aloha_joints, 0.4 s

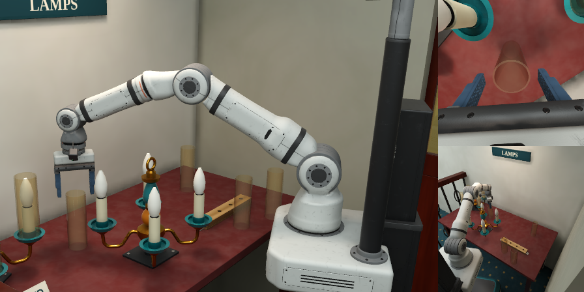R joints 0 54 61 0 65 60, 757 -1 182, 0 0 -100, 87 50 0, 82. Torso joints 516. Camera 92 1384 809, 16 -94 -30, -98 -18 4
[0.003, 0.949, 1.063, 0.003, 1.134, 1.045, 0.75, 0.516]

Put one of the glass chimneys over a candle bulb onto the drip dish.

[0.003, 0.986, 1.080, 0.003, 1.079, 1.045, 0.75, 0.517]
